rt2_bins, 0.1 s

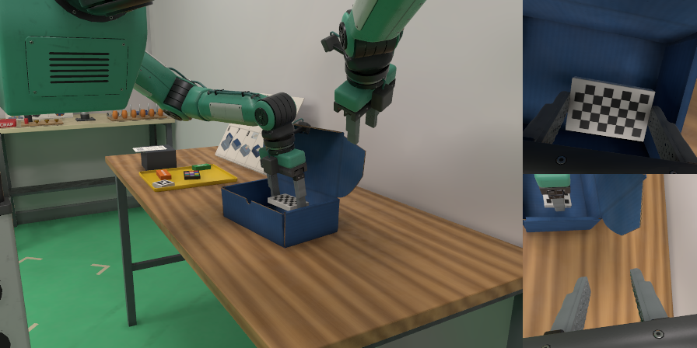R 511 -264 270, 43 43 -79, 87 4 49, 44. L 500 -53 82, 21 3 -98, 5 -100 -2, 83. Base. Camera -101 -846 392, 54 81 -25, 83 -55 0

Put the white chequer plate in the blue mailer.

0 128 128 128 128 128 128 154 129 128 114 128 128 128 85 128 128 128
